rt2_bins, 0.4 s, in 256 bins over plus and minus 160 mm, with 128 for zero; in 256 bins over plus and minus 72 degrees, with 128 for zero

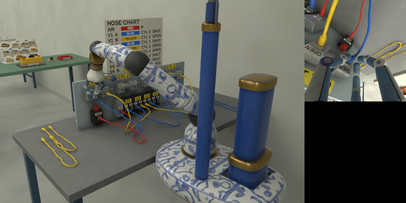R 615 156 208, 25 -1 -97, -10 99 -4, 16, tips 0 -20 146, 10 9 145, -10 10 143. Base. Camera -556 893 647, 67 -66 -33, -70 -71 0

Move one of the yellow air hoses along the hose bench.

0 112 129 141 128 128 128 193 128 128 128 131 128 129 124 128 130 128 128 128
